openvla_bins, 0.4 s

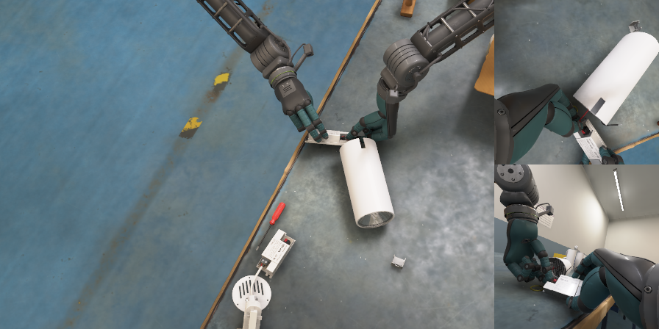R 163 -72 1545, 53 82 21, -7 29 -96, 34, tips 15 22 124, 23 71 126, 6 71 125, -10 43 56. L 235 -60 1535, -77 37 52, -63 -59 -51, 0, tips 15 -42 124, 16 -53 126, 7 -44 68, -10 -41 61. Base. Camera 1352, -8 -49 -87

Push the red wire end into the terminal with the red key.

128 128 128 128 128 128 51 128 128 128 128 128 128 128 128 128 128 128 128 136 129 129 128 128 128 0 129 126 127 129 129 128 128 128 126 128 127 126 128 128 128
